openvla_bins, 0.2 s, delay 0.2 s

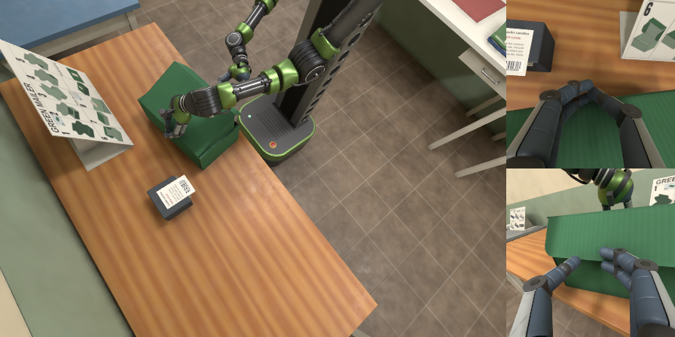R -103 -285 919, -43 88 -23, -90 -42 7, 28, tips 0 -23 146, 12 21 146, -12 23 146. L -302 -129 847, -56 56 61, -58 -79 20, 0, tips 0 4 145, 12 -5 146, -12 -6 147. Base. Camera 934, 12 -32 -94

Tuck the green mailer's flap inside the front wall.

126 129 125 126 125 129 70 128 128 128 128 129 128 128 128 128 128 128 128 128 128 128 0 128 128 128 128 128 128 128 128 128 128 128 128
